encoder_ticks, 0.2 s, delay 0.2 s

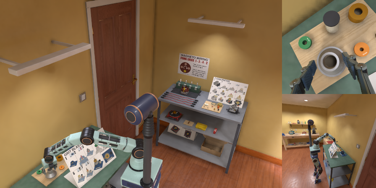R joints -26 65 -10 62 -15 40 63, 723 176 891, 34 -19 -92, -50 -87 0, 70. Torso joints 429. Base. Camera -415 1130 2307, 32 -82 -48, -93 -37 1
1750,2783,1936,2759,1880,2501,2768,70,429,0,0,2048

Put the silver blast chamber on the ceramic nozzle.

1750,2784,1936,2758,1881,2501,2768,31,429,0,0,2048
